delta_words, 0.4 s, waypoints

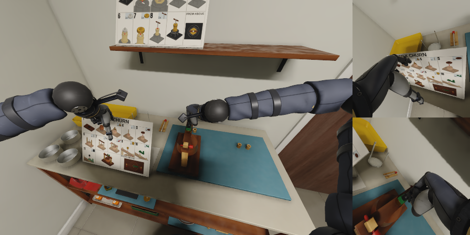R 66 376 429, -7 97 22, -30 -23 93, 0, tips 21 44 80, 18 47 124, 7 44 74, -10 40 66, -22 39 60. L -270 333 349, 0 100 0, 41 0 -91, 96, tips 15 13 123, 24 -106 124, 6 -106 125, -10 -40 66, -21 -39 59. Base. Camera 649, 0 63 78, 100 0 0

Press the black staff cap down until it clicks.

R right 1 up 15 away 1 tipnear 1t500500501i500500500m500500500r500500500l500500500 L away 1t500500500i500501500m500500500r500500500l500500500 B500500500
